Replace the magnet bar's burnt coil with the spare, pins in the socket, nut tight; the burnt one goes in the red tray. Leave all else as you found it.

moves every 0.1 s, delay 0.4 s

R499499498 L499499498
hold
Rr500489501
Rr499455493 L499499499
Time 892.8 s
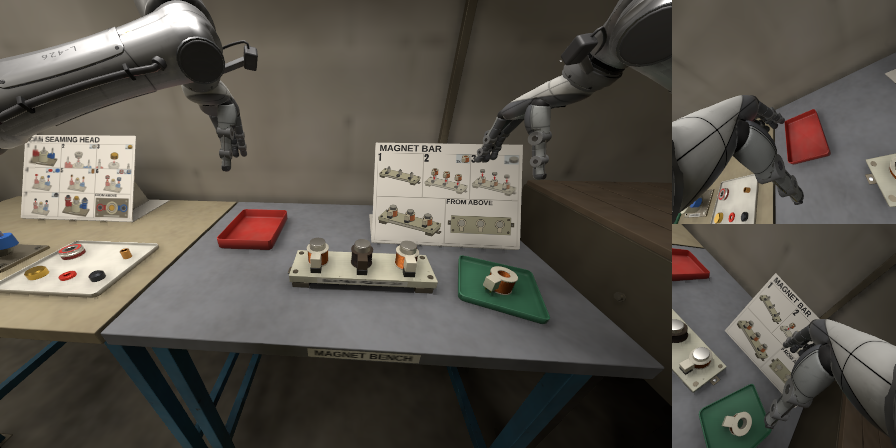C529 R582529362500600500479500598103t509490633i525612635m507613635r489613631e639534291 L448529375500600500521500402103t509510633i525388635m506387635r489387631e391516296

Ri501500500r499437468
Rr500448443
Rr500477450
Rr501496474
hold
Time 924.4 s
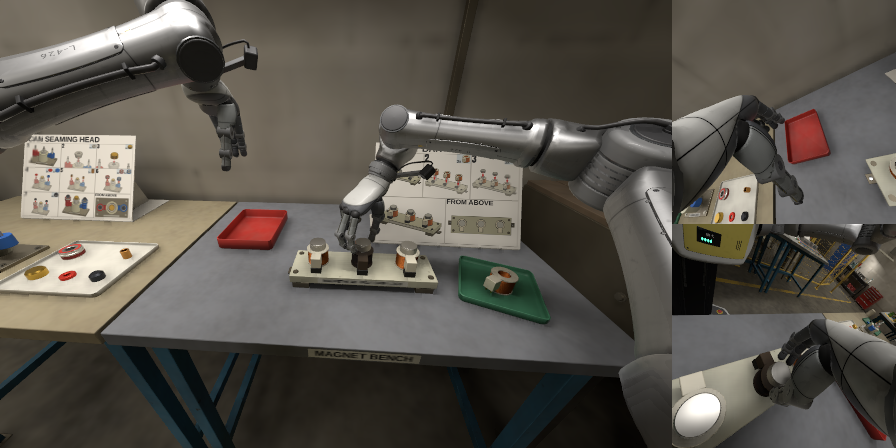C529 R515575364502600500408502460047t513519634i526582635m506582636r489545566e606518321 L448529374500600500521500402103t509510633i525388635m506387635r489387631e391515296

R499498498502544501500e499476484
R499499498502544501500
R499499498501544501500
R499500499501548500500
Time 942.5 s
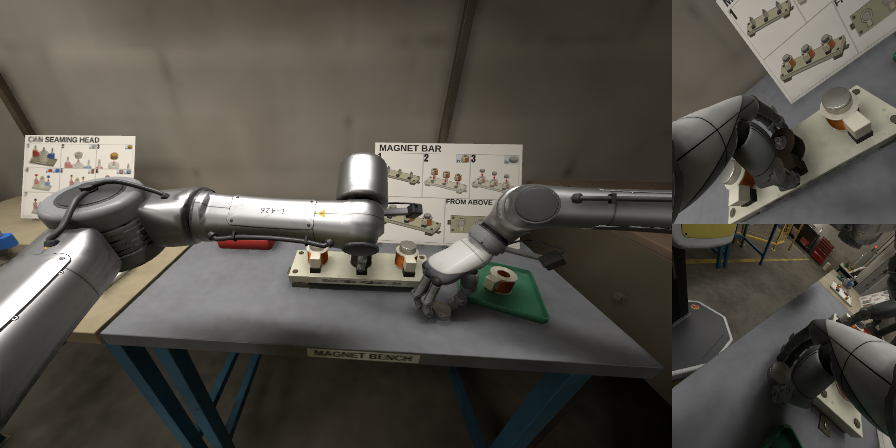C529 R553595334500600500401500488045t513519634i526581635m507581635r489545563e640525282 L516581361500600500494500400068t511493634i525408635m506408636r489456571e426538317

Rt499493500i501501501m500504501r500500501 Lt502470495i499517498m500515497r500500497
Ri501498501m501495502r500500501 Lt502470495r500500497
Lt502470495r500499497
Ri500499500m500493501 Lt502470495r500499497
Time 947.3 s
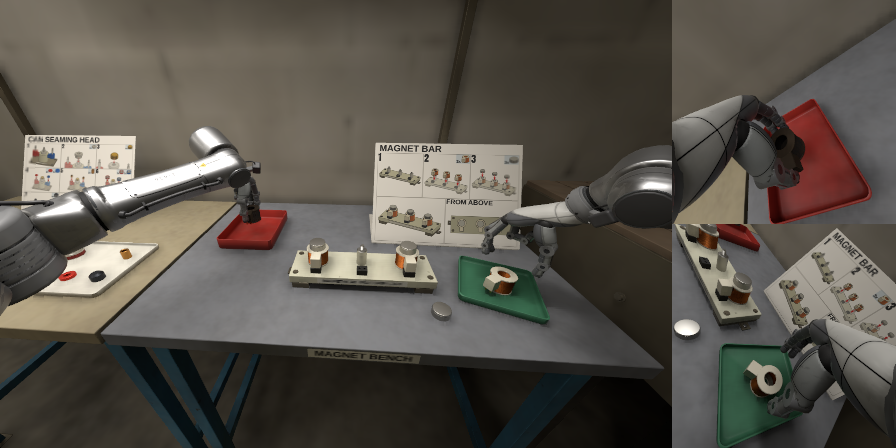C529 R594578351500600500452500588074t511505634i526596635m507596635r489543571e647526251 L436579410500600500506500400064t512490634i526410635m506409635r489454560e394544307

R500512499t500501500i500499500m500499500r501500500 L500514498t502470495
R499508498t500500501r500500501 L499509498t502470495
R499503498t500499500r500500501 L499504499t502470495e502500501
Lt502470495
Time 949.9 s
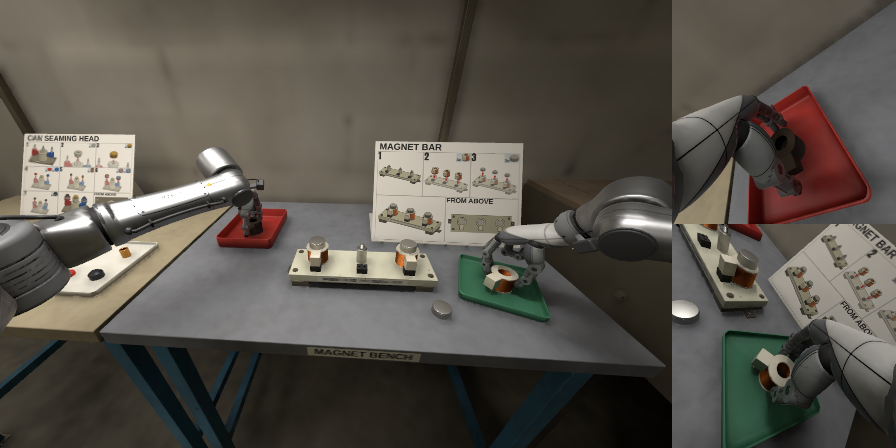C529 R594588351500600500452500588043t514520634i526581635m507580635r489544567e647525251 L436588410500600500506500400089t510502634i526397635m507396635r489456570e393548307

R459450506500485500500t502529492r500501497 L499470498
R446458508500479500500t502529492r500501498 L499458497
R439467509500476500500t502529492 L499451494
R435476509500475500500t502529492r500502499 L498452489e503473497
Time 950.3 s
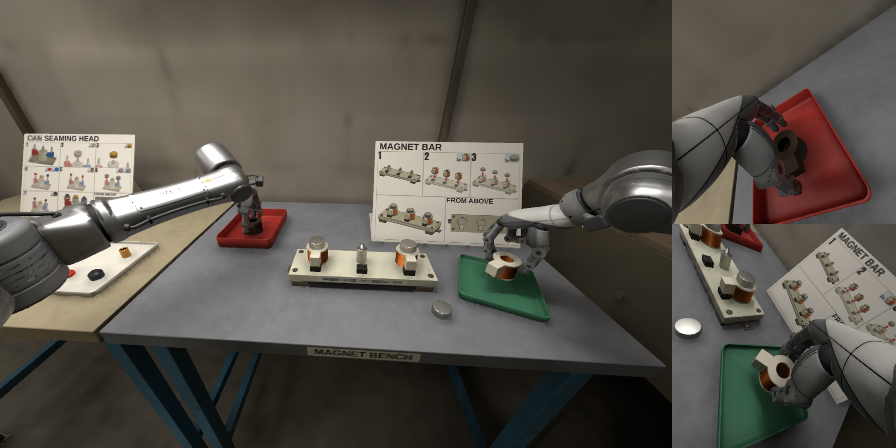C529 R589574352500600500447500585043t514520634i526580636m506579635r489544563e646525254 L436584410500600500506500400089t510502634i526396635m507396635r489456571e393546307

R433482510500475500500t502529492 L498461485
R433488510500474501500t502529493e472490560 L498474485
R432493510500474501500t502529493e467490559 L498484487
R432498510500474501500t502529492e462493559 L499491490
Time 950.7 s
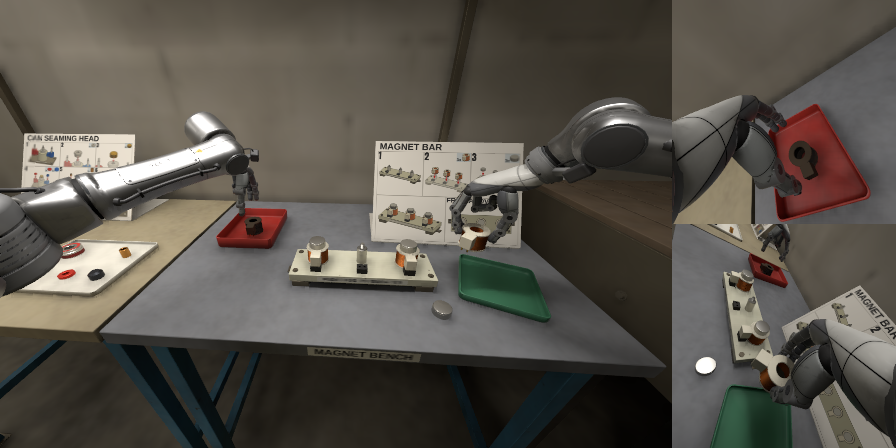C529 R566560356501600500423500564043t514520634i526580636m506579635r489546561e642523274 L436566408500600500506500400089t510502634i526396635m507396635r489456571e394536306

R433503509500474500500t502529492e458499558 L500494493
R441507508500477501500t502529492e459503551
R451510506500482501500t502529492e464506541
R467512504501488501500t502529492e475507528
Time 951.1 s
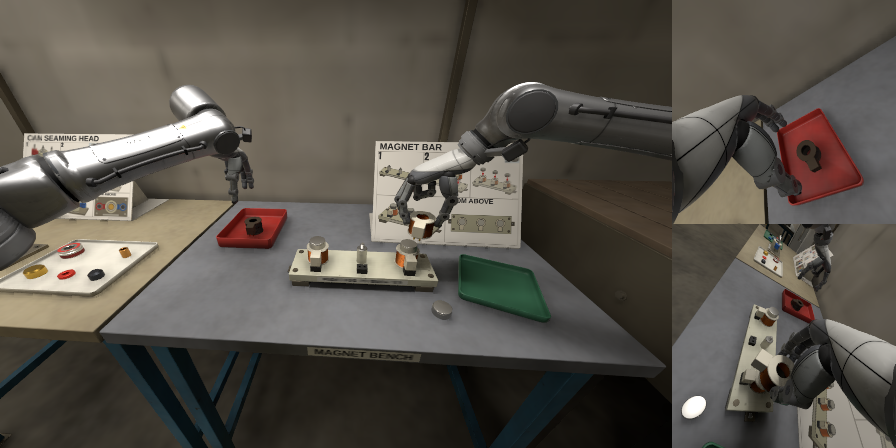C529 R539558360501600500405501532043t514520634i526580636m506579635r489547560e629519298 L436559403500600500506500400089t510502634i526396635m507396635r489456571e392532303

R480512502501492501500t502529492e484507518
R491509500t502529492
R497505499500499500500t502529492
R499502499t502529492
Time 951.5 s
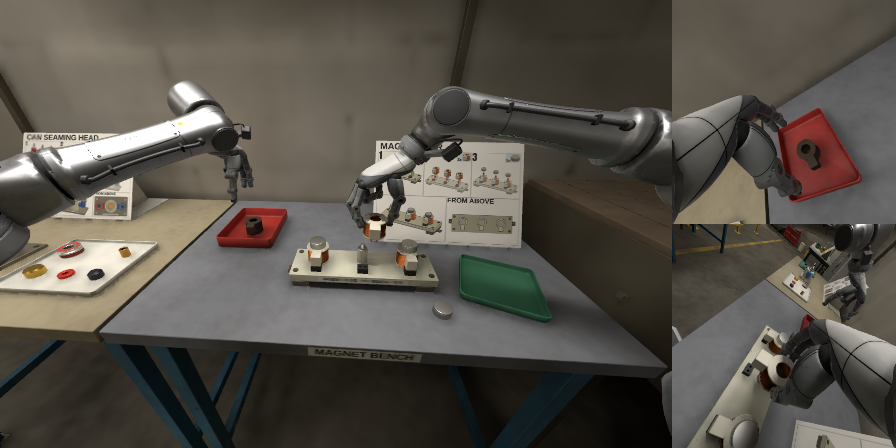C529 R518562363501600500400501505043t514520634i526580636m506579635r489547560e615520315 L436558402500600500506500400089t510502634i526396635m507396635r489456571e392532302

Rt501529492
Rt501529492
Rt501529492
Rt501529492
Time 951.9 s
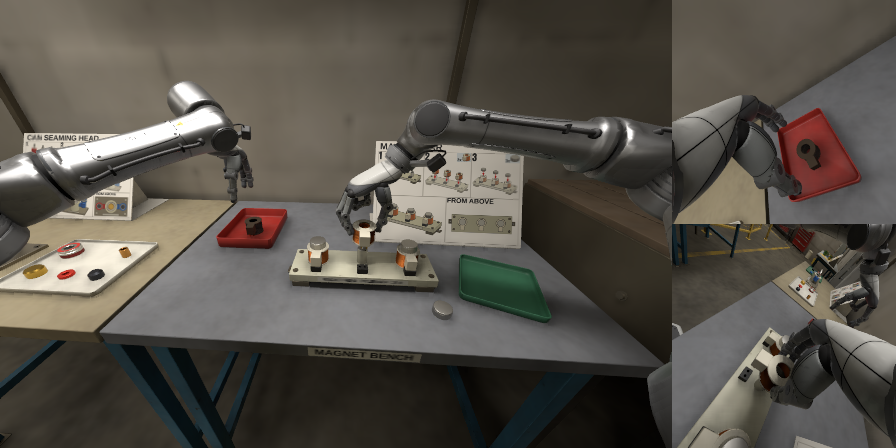C529 R516565364500600500400500501043t514520634i526580636m506579635r489547560e613521317 L436558402500600500506500400089t510502634i526396635m507396635r489456571e392532303

R500500498t501529492
R499503498t501529492
R499507499500500501500t501529492i498484496
R499508499t501529492
R500509499t501529492
R500509498t501529492
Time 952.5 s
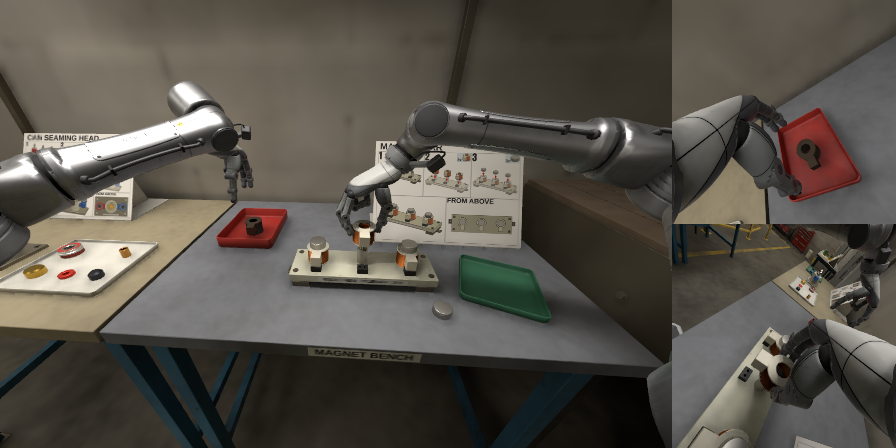C529 R516566364500600500400500501043t514520634i526580636m506579635r489547560e613522317 L436558402500600500506500400089t510502634i526396635m507396635r489456571e392532303

R500511498t501529493
R499512499t501529493
R499512499t501529493
R499511499t501529492
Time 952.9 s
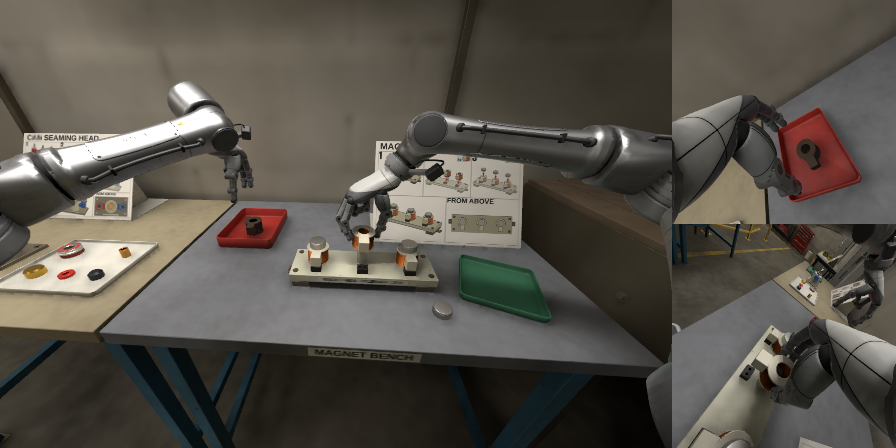C529 R516570364499600500400499501043t514520634i526580636m506579635r489547560e614524317 L436558402500600500506500400089t510502634i526396635m507396635r489456571e392532303

R500508499t501530493
R500506499t501530493
R500505498t501529493
R499505498t501529492
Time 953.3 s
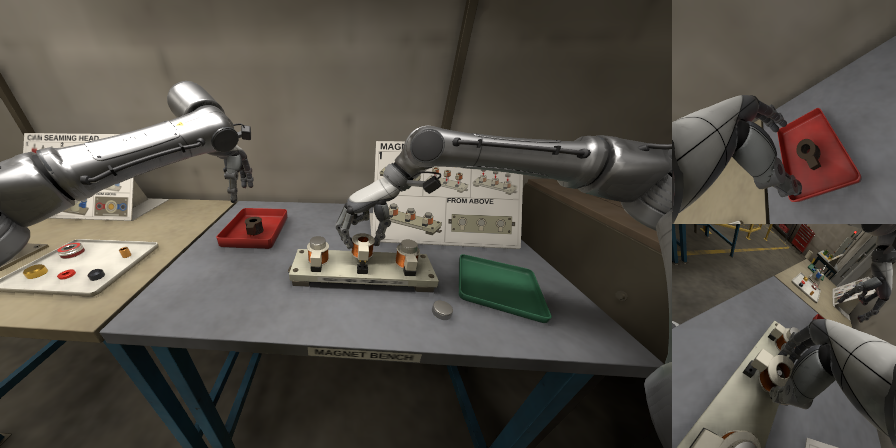C529 R516576364499600500400499501043t514520634i526580635m506579635r489547560e614526318 L436558402500600500506500400089t510502634i526396635m507396635r489456571e392532303

R499504499t501530492
R499503499t501530492
R500501499t501529492
Rt501529492
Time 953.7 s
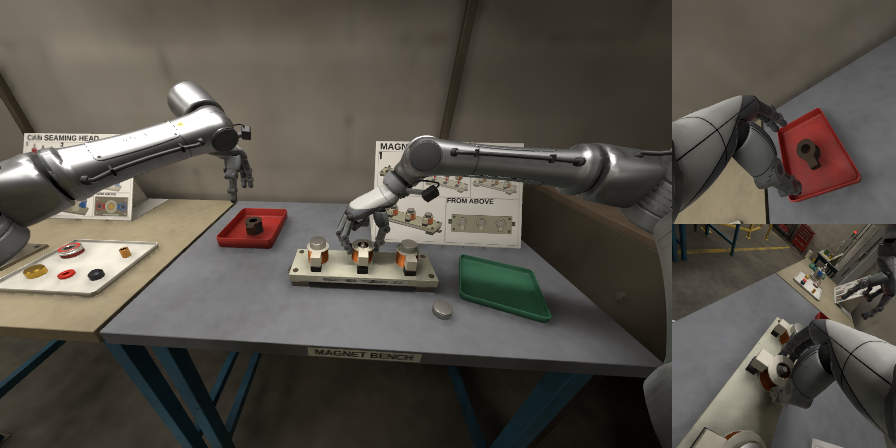C529 R516579364499600500400499501043t514520634i526580635m506579635r489547560e615528318 L436558402500600500506500400089t510502634i526396635m507396635r489456571e392532303

Rt500529493
Rt500529493
R500501498t500525494i499487497m500489497
Rt500511498i499494499m500495499
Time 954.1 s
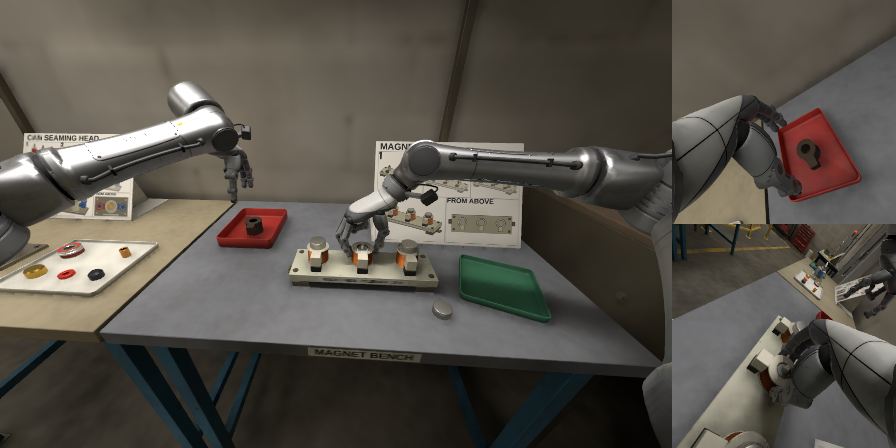C529 R516580364499600500400499501043t514520634i526580635m506579635r489547560e615528319 L436558402500600500506500400089t510502634i526396635m507396635r489456571e392532303

R500500499t500499500i500501500m500501500
hold
R500499499
Rt500499500i500501500m500501500
R499497498t500498500i500502500m500502500e497496501
R499493498t499494500i500506500m500506500r500499502
R499487498t499493500i500508500m500509500r500498506
R501477498t499492500i500510500m500510500r500497507
R503467497500499500500i500506500r500498507
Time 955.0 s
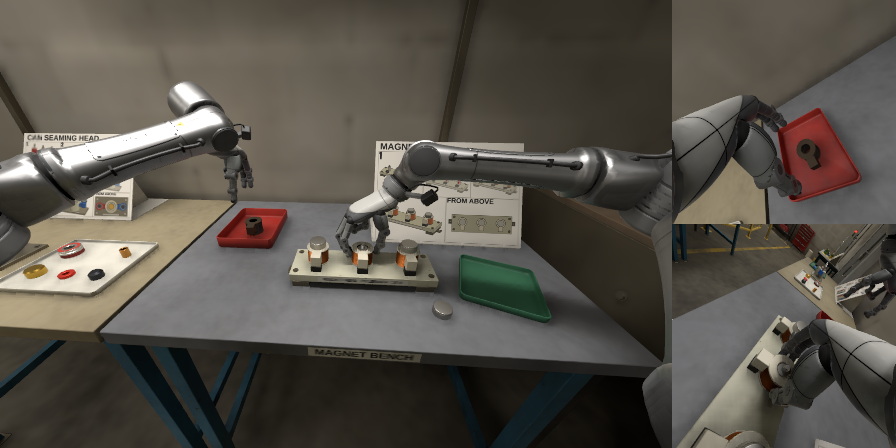C529 R516580364499600500400499501048t513518634i526583635m506582635r489547560e615527318 L436558402500600500506500400089t510502634i526396635m507396635r489456571e392532303

R517469485500494499500r500499505
R535479470500488499500
R547496461500484500500r500500502e532501468
R551509458500483500500e533504465
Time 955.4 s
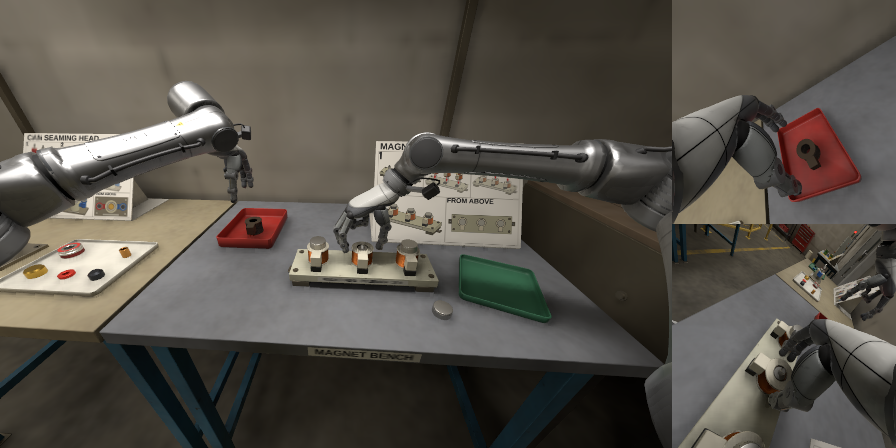C529 R516574363499600500400499501066t512510634i526593636m506592635r489544567e615524317 L436558402500600500506500400089t510502634i526396635m507396635r489456571e392532303

R550520459499483500500e530507465
R548525461499483499500e527507465
R541528466499486499500
R532527472499489499500
